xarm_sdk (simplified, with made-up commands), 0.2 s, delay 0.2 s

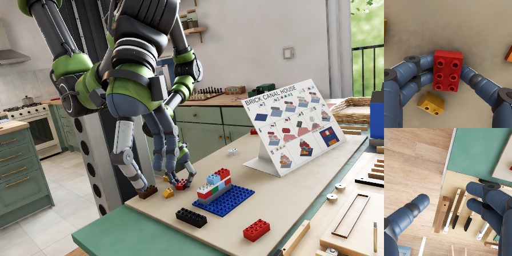R 600 -319 316, 0 0 -100, -33 94 0, 45, tips 0 -32 145, 12 30 146, -12 31 146. L 204 56 30, 0 0 -100, 97 25 0, 26, tips 0 20 144, 12 -22 147, -12 -22 146. Base. Camera 921 -531 467, -70 67 -25, 71 68 -17
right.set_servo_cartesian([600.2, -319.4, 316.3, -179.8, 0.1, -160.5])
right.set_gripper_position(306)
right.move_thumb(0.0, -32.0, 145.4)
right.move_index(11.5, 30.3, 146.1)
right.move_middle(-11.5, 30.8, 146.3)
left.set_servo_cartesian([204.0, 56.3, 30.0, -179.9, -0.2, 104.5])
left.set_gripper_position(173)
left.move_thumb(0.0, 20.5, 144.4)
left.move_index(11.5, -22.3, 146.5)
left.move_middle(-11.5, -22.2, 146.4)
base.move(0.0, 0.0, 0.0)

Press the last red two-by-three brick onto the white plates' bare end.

right.set_servo_cartesian([600.2, -319.5, 316.2, -179.9, 0.1, -160.5])
right.move_thumb(0.0, -31.7, 144.7)
right.move_middle(-11.5, 31.0, 146.3)
left.set_servo_cartesian([212.5, 53.8, 62.5, -179.9, -0.2, 103.5])
left.set_gripper_position(70)
left.move_thumb(0.0, -2.8, 134.2)
left.move_index(11.5, -1.3, 138.5)
left.move_middle(-11.5, -2.2, 138.4)
base.move(0.1, -0.1, 0.0)
